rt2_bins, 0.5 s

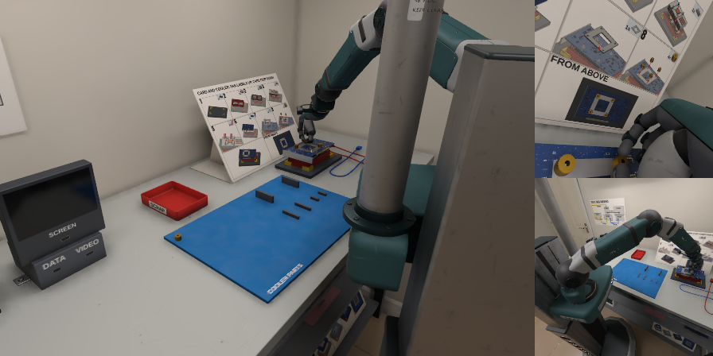R 673 400 67, 0 1 -100, 85 52 0, 1, tips 15 34 107, 21 57 109, 7 44 71. Base. Camera -473 200 478, 87 25 -43, 29 -96 2

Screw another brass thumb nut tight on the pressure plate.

0 128 128 128 128 128 128 238 129 121 129 126 137 130 128 128 128 128 128 128
